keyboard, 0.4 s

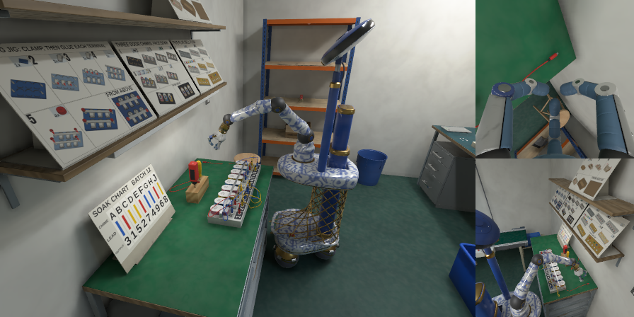R -168 696 1638, -43 86 26, -23 -39 89, 20, tips 0 -18 133, 16 9 133, -16 9 133. Base. Camera 837, 0 43 90, 100 0 0

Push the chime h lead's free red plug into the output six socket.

> a32 f48 w15 k7 e8 j4
